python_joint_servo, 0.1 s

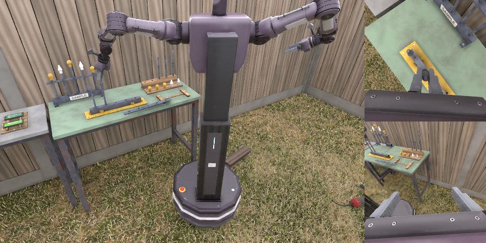R joints 46 136 -82 107 -8 77 -127, 264 -484 1185, 45 74 -50, 86 -52 0, 110. L joints 63 126 -89 101 -54 -8 -34, 178 716 1031, 7 38 -92, 98 -20 0, 11. Torso joints 829. Base. Camera -1188 164 1615, 83 1 -56, 1 -100 0
right.servo_j([0.799, 2.373, -1.434, 1.862, -0.141, 1.352, -2.212])
right.gripper.move(0.110)
left.servo_j([1.108, 2.204, -1.550, 1.766, -0.948, -0.137, -0.590])
left.gripper.move(0.011)
torso.move(0.829)
base.move(0.000, 0.000, 0.000)

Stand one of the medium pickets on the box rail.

left.servo_j([1.107, 2.183, -1.595, 1.755, -0.904, -0.150, -0.588])
left.gripper.move(0.000)
